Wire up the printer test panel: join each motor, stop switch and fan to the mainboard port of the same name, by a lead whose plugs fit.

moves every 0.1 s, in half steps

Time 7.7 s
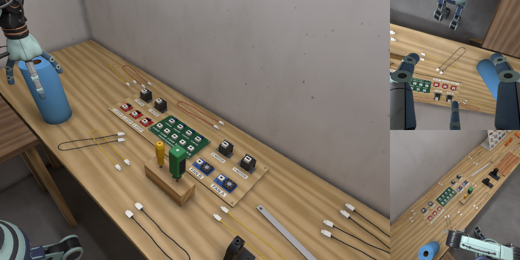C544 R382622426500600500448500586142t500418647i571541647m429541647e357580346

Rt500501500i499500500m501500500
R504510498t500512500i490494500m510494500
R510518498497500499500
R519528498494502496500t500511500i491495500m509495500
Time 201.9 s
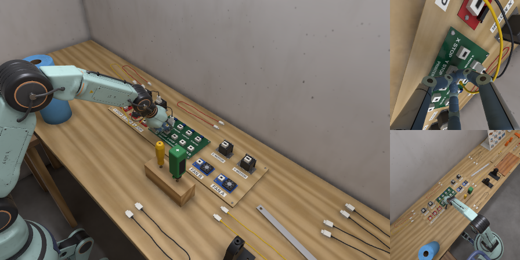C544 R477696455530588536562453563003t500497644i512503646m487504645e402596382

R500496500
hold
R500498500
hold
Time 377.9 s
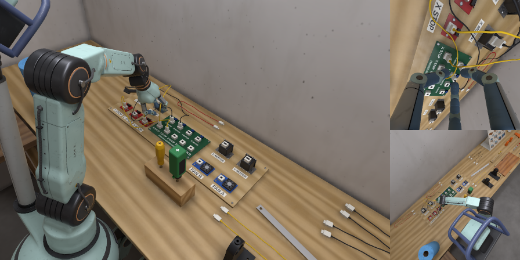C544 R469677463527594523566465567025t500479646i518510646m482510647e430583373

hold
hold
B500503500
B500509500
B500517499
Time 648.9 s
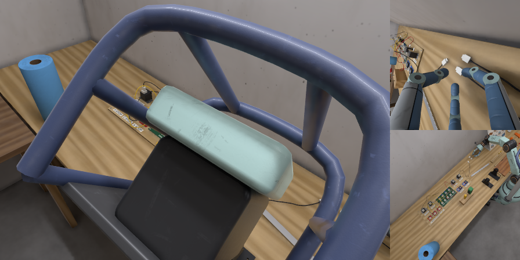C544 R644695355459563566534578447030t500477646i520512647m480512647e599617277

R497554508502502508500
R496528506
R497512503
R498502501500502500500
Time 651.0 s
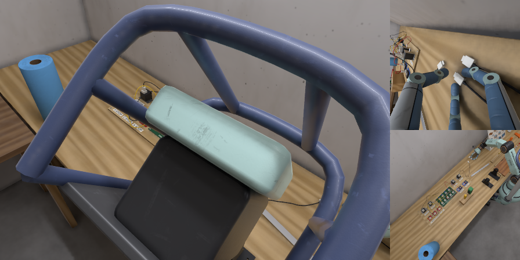C544 R639703362457562566533579448030t500477646i520512647m480512647e600622281

R500506500
R500500500
hold
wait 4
R500502500t500504500i496498500m504498500
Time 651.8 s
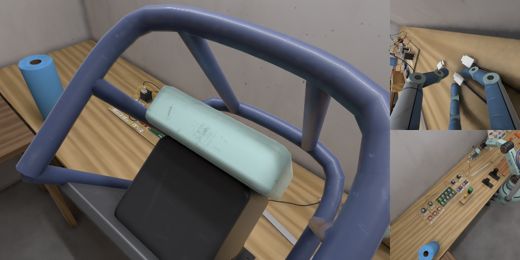C544 R639703361457562566533579448030t500477646i520512646m480511646e600622281

R500504500
Rt500504500i496498500m504498500
R500504500t500504500i496498500m504498500
R500506500t500504500i496498500m504498500
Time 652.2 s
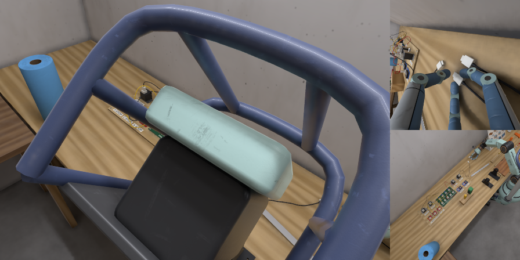C544 R639704361457562566533579448021t500482646i517509646m483509646e600622281

R500506500t500504500i500501500m500501500
R500506500t500504500
R500508500t500504500
R500508500t500504500
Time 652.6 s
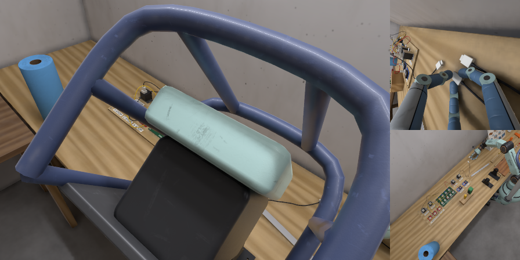C544 R639704361457562566533579448016t500487646i516506646m484506646e600623282

R500510500t500504500
Rt500504500
R499510503t500504500
R499510503t500504500
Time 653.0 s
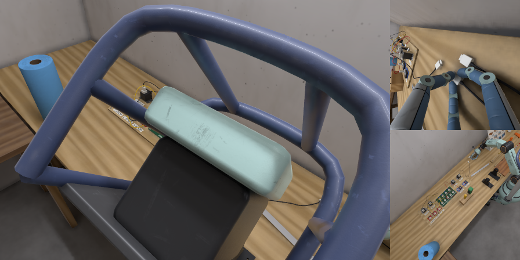C544 R639705361458562566533579448012t500492646i516505645m484504645e600623282

Rt500504500
Rt500505497i493501498m507501498
Rt500510493i485496493m515496493
Rt500515490i479493489m521493489
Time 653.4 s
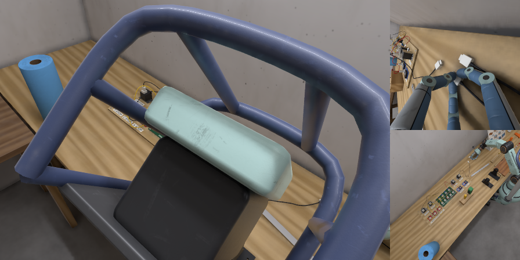C544 R639705361457562566533579448008t500494645i515504644m485503644e600623282

Rt500514491
Ri481494490
hold
R500506500
R500502500
R500494500
R500486500
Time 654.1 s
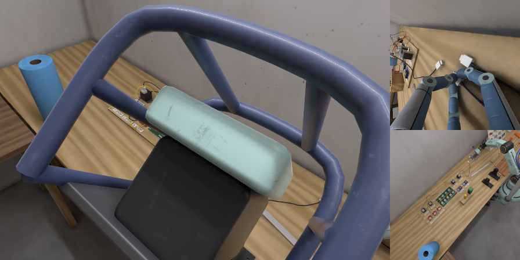C544 R639704361457562566533579448005t500498643i514505645m485504645e600623282

R500482500t500508495i480493489m520493488
R500486500
hold
hold
Rt500506497i480492488m521493488
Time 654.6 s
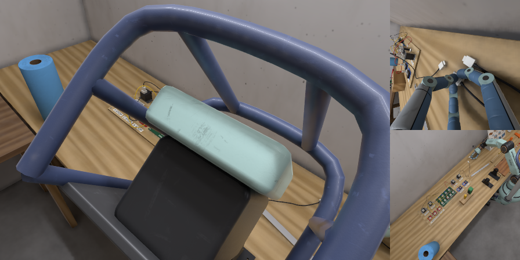C544 R639702361457562566533579448005t500499643i514505645m485504645e599622281

R500496500
R498478501500498496500
R495458504499494489500
R488440512498486481500
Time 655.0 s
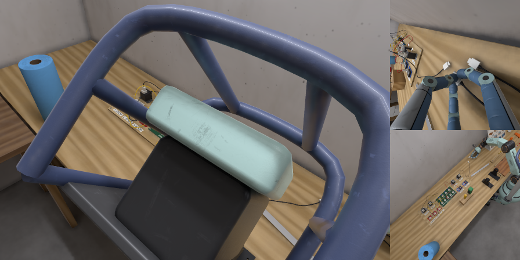C544 R638696362459564565539577449005t500498643i514505645m485504645e597619281

R481434520494482474500i479493487m522493487
R476432524495480471500
R473434528497478470500
R470436531497476470500
